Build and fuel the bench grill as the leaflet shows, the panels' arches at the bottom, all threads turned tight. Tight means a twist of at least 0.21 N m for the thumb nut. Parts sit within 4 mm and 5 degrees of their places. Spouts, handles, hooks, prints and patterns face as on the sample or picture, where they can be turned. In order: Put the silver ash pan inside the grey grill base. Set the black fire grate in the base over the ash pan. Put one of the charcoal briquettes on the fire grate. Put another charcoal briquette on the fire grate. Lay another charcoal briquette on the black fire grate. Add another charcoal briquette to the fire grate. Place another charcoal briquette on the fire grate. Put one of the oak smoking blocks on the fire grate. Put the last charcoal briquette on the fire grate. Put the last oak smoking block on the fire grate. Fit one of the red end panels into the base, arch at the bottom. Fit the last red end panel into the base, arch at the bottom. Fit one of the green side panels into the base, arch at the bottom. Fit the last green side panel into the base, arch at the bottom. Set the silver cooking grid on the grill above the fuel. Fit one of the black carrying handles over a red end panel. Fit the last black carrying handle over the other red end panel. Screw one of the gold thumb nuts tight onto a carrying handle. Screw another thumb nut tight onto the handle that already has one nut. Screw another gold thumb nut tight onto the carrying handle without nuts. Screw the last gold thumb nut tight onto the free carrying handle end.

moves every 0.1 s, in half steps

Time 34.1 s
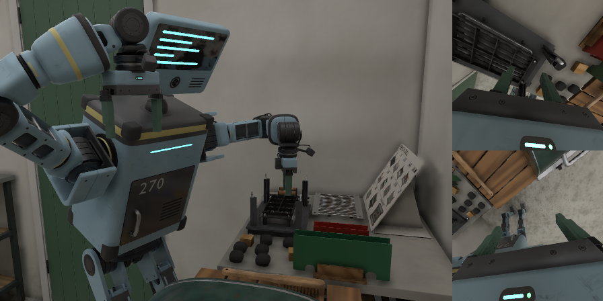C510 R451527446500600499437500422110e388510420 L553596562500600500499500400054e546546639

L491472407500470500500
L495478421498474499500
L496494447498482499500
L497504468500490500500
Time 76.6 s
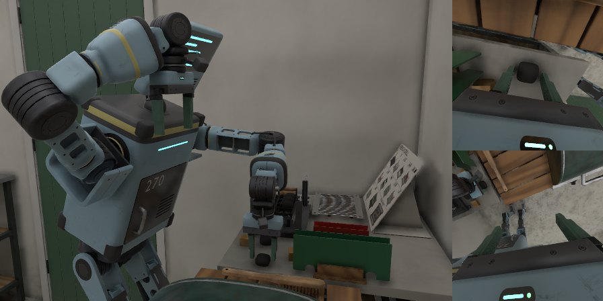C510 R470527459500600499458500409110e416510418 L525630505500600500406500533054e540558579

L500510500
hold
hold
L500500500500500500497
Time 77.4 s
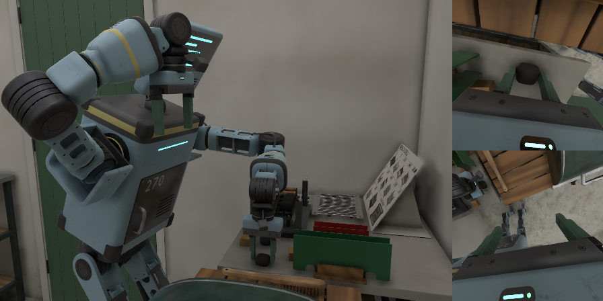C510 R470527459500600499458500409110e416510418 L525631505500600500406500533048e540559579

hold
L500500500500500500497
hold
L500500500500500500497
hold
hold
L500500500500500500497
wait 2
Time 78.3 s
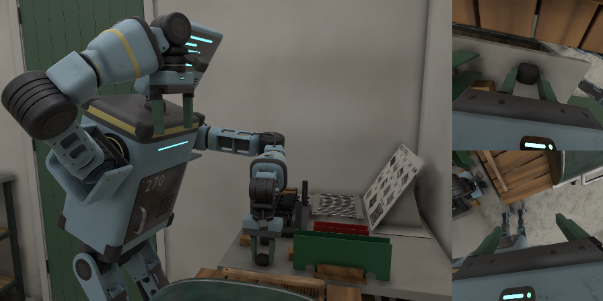C510 R470527459500600499458500409110e416510418 L525631505500600500406500533040e540559579

L501492503
L502482508
L508472526
L512468548
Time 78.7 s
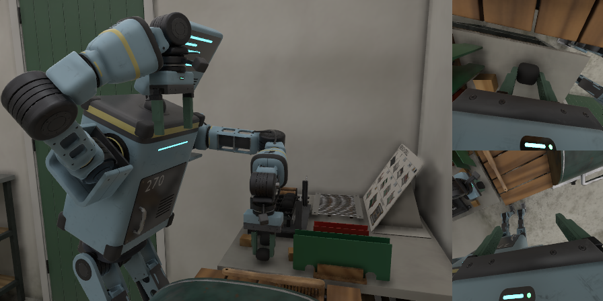C510 R470527459500600499458500409110e416510418 L525628508500600500406501533040e541557582

L516460572e518468573
L519456587500498500500e517464591
L523454596e512466599
L521456600e505472604
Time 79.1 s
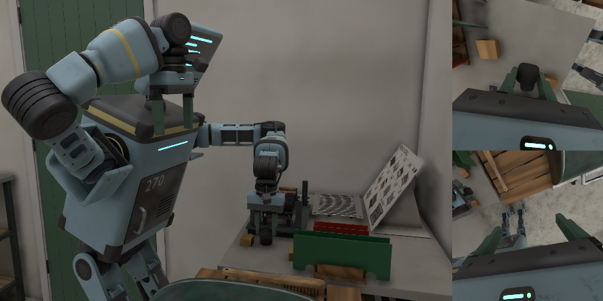C510 R470527459500600500458500409110e416510418 L530618528501600499405501533040e545550600

L524456599500498500500e497474606
L524458599e489476607
L523458601502498501500e482478607
L522458598e474482605
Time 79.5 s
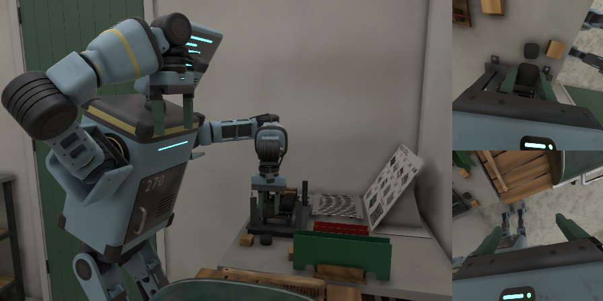C510 R470527459500600500458500409110e416510418 L535608549501600499405501531040e542545624

L524462599e466486603
L525466602502498501500e459490603
L524474606e451496601
L524482603500498500500
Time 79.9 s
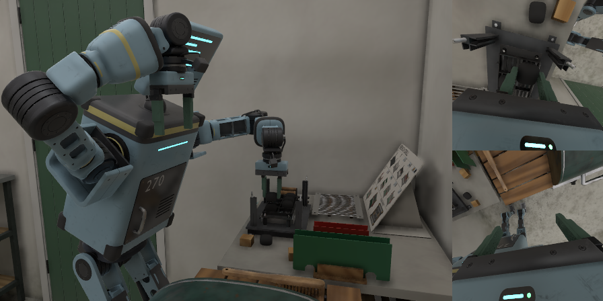C510 R470527459501600500458500409110e416510417 L540602572500600499405501530040e534543646

L520504590
L515526573
L511538545
L507536520
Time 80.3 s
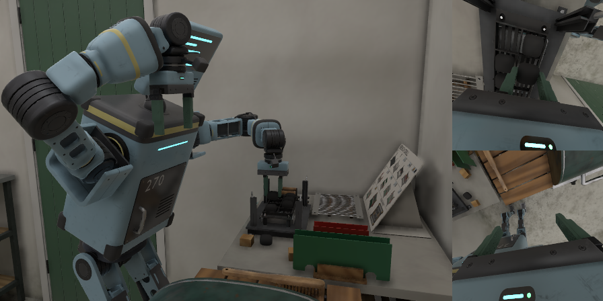C510 R470527459501600499458500409110e416510418 L543607585500600499405501530040e524546660

L503524506
L502510501
hold
hold
hold
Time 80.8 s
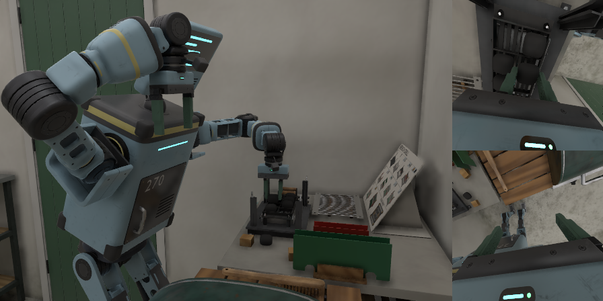C510 R470527459501600499458500409110e416510418 L544609585500600499405501530040e524547660

L498510499
L498522499
L499528502499500502500
L500524500
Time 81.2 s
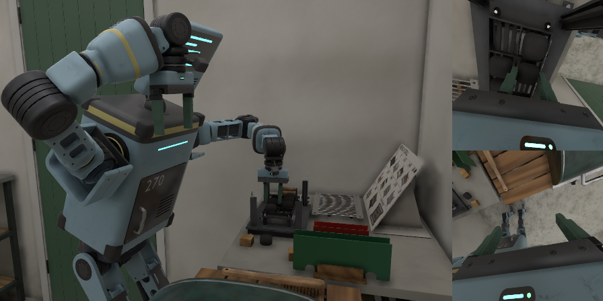C510 R470527459500600499458500409110e416510418 L543613585500600499405500530040e524549660

L500514500
L500506500
hold
L500502500
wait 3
L500504500
hold
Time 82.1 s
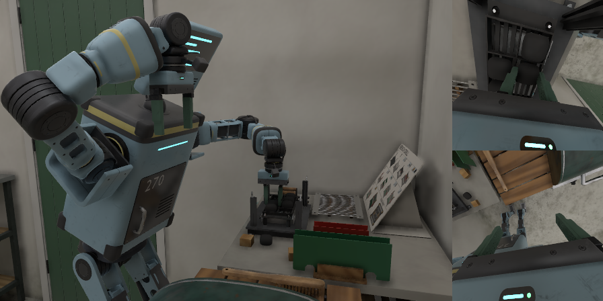C510 R470527459500600499458500409110e416510418 L543615585500600499405500530040e524549660

L500504500500500500503
hold
hold
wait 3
L500492500
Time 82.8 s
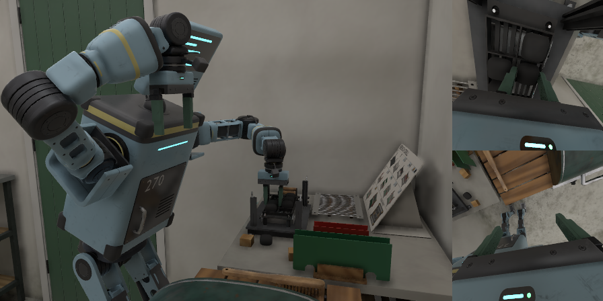C510 R470527459501600499458500409110e416510418 L543615585500600499405500530043e524549660

L500478500
L501458498
L499440497500498500509e497476505
L498422496500494500500
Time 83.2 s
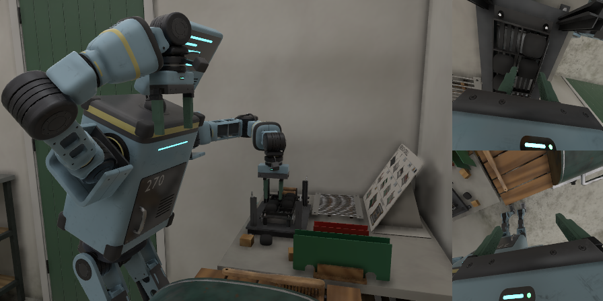C510 R470527459500600499458500409110e416510418 L543607585500600499404500529044e524547660

L494412490500490500500
L487422479500482500500
L482440471500472500500
L479460465502466501500
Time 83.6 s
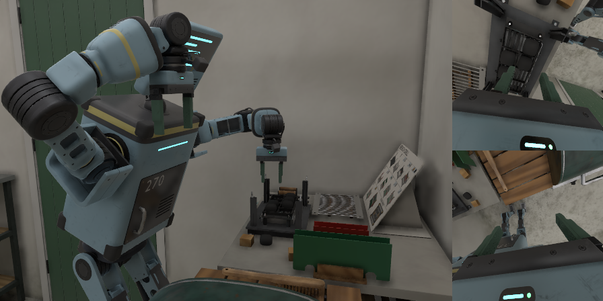C510 R470527459501600499458500409110e416510418 L541591581501600499401501516052e525541658

L477474464502464501500
L476486461500462500500e520478470
L476494461499462502500
L476500461500462500500
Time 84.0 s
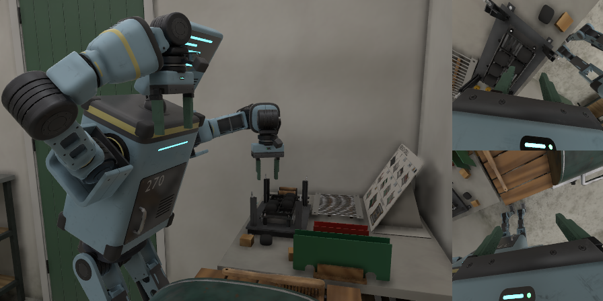C510 R470527459500600499458500409110e416510418 L536587574501600499400501492052e530537651

L476504461500462500500
L476508461500462500500
L476512461500462500500
L475516460500462500500
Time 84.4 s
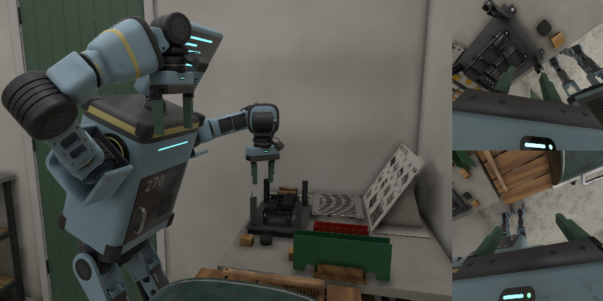C510 R470527459500600499458500409110e416510418 L531588565501600500408501461052e535535642

L476516461500462500500
L475518463500462500500e516490456
L475522463499460502500
L476526461499460502500
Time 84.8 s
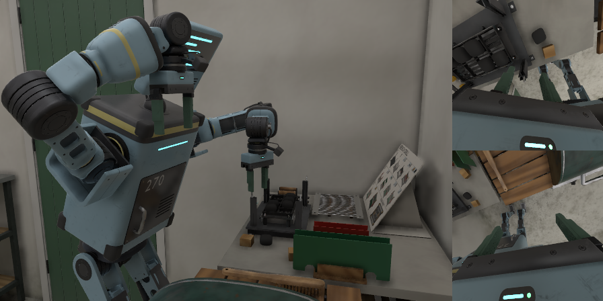C510 R470527459501600499458500409110e416509418 L525592556501600500423500436052e538534633

L476530461500462500500
L476534461500462500500
L475542460500462500500
L475554463500462500500
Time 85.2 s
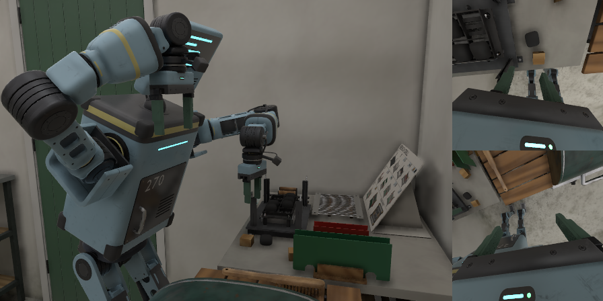C510 R470527459500600499458500409110e416510418 L520600548500600500444500417052e542536622

L477566464498464499500e512526447
L481580468500470500500e512534454
L485584478500478500500e509544461
L493570489500486500500e506540478
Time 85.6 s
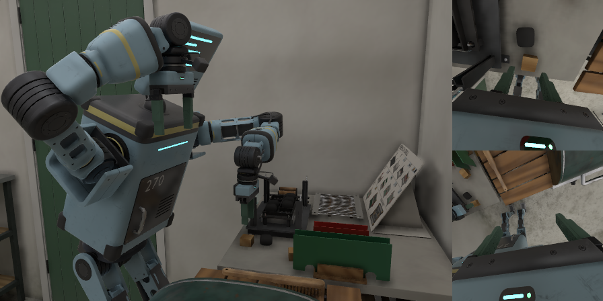C510 R470527459500600499458500409110e416510418 L516614542500600500462501407052e544544611

L499548495e503528490
L498526499e501516498
L500508500e500504500
L500502500
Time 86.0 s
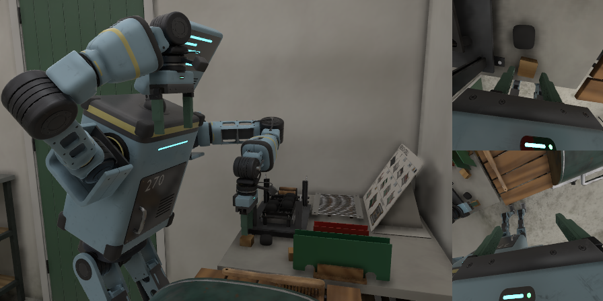C510 R470527459501600499458500409110e416509418 L516623541501600500466500406052e545547609

hold
hold
hold
L500508500
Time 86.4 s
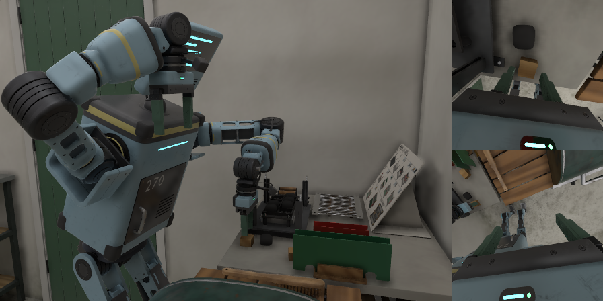C510 R470527459501600499458500409110e416510418 L515623541500600500466500406052e545548609

L500518500
L500528500500498500500
L500534500
L500530500
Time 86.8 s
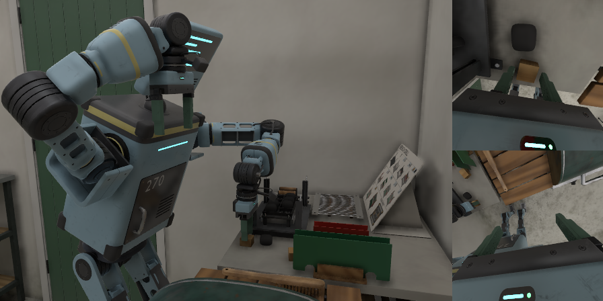C510 R470527459500600499458500409110e416510418 L515627541500600500467500406052e545551609

L500520500
L500508500
L500502500
hold
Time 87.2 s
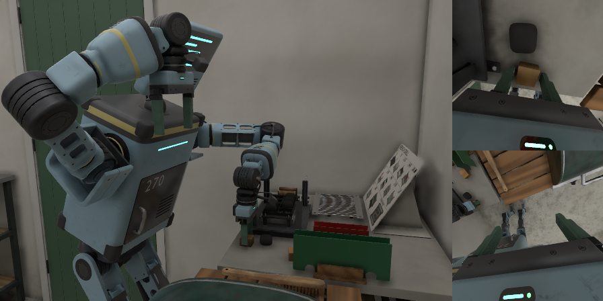C510 R470527459500600499458500409110e416510418 L515631541500600500467500406052e545553608

L500500500500500500497
hold
L500500500500500500497
hold
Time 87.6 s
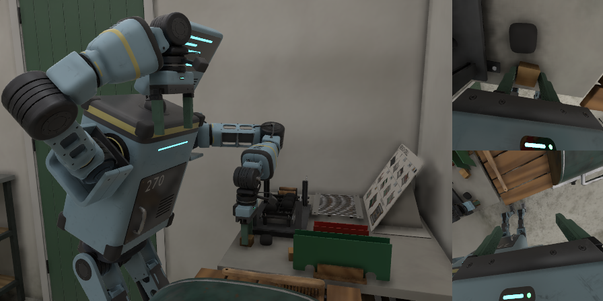C510 R470527459500600499458500409110e416510418 L515631541500600500467500406046e545553608

L500500500500500500497
hold
L500500500500500500497
hold
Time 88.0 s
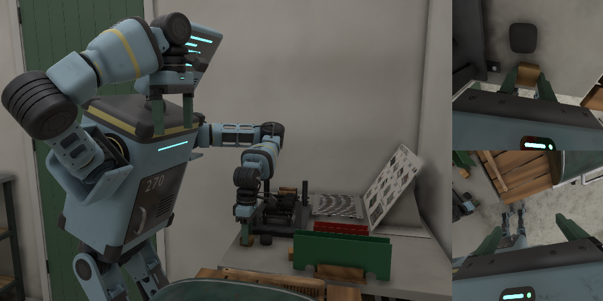C510 R470527459500600499458500409110e416510418 L515631541500600500467500406040e545553608

L500500500500500500497
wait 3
L500488500
L500474500
L500450500
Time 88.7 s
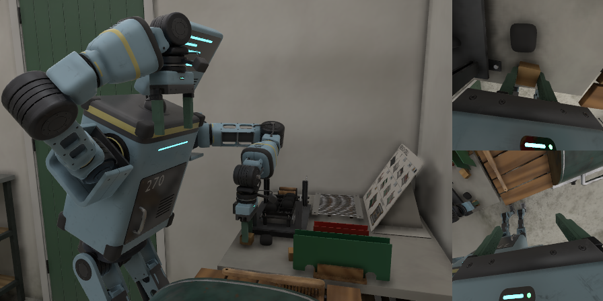C510 R470527459500600499458500409110e416510418 L516629541501600500467500406040e545551609

L499428502e498452511
L503408506500504500500e496440519
L507396511500508500500e493438528
L510394522500514500500e489444540
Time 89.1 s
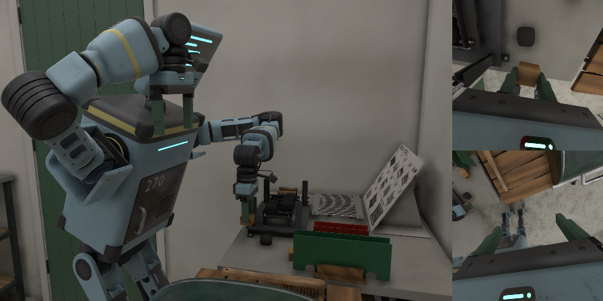C510 R470528459500600500458500409110e416510418 L516610542501600500464500407040e544540613

L516396532500520500500e485448551
L522410545500528500500e481460565
L526426554502534501500
L531444559502538501500
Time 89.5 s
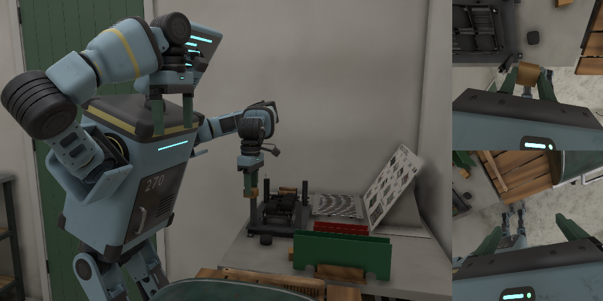C510 R470527459501600499458500409110e416509418 L520592549501600499450500414040e540531626

L532462560500540500500
L531478559500540500500
L530488561500538500500
L531496562502538501500
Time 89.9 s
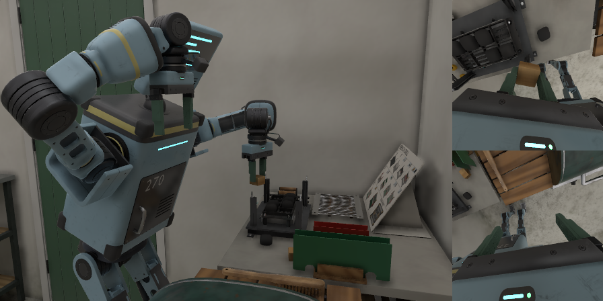C510 R470527459500600500458500409110e416510418 L527584564500600499425500434040e535533641

L531502562503538499500
L531508559501538498500
L531512559500538500500
L532514560500540500500e464516551
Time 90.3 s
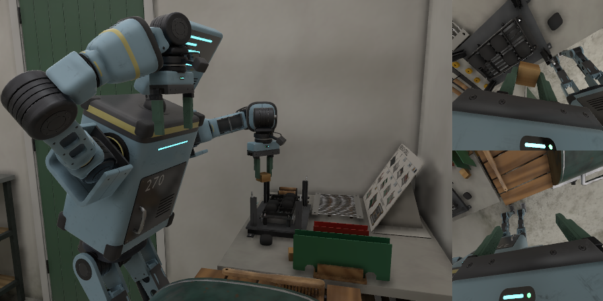C510 R470527459501600500458500409110e416510418 L534586577500600499409500458040e528538654

L531516559500540500500
L530518561500538500500
L530520561503538499500
L530522561503538499500
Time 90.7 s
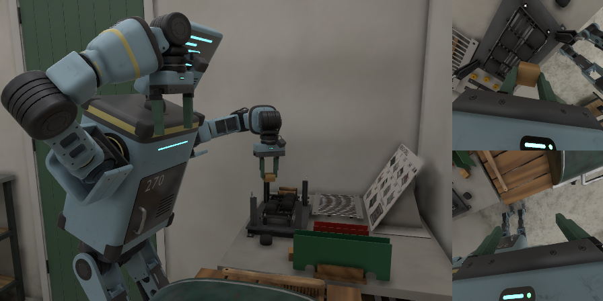C510 R470527459501600499458500409110e416510418 L540590590500600500401500486040e520543664

L531526559500540500500
L531532559500538500500
L530540561500538500500
L528552555501536498500
